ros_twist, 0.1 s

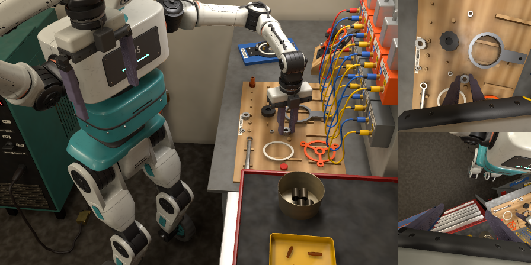R 330 -230 450, 0 0 -100, 0 100 0, 128. L 459 316 28, 0 0 -100, 62 78 0, 26. Base. Camera 944 -629 954, -51 55 -66, 77 63 -7

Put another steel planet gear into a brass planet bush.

right_twist: {linear: {x: 0.000, y: 0.000, z: 0.000}, angular: {x: 0.00, y: 0.00, z: 0.00}}
right_gripper: {position: 0.128}
left_twist: {linear: {x: -0.066, y: 0.083, z: 0.126}, angular: {x: 0.00, y: 0.00, z: -0.08}}
left_gripper: {position: 0.015}
cmd_vel: {linear: {x: 0.000, y: 0.000}, angular: {z: 0.00}}
